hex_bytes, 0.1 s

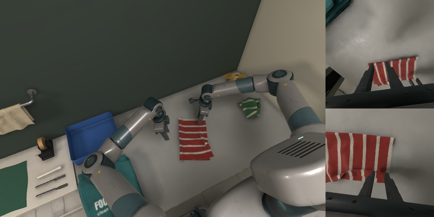R 201 1055 717, -6 100 1, 8 -1 100, 31. L -12 946 543, 22 98 -1, 4 0 100, 37. Base. Camera 1119, -3 79 61, 100 4 0

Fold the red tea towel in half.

7C87727837FB86A7EEBB1800800800800800800B5A800800800
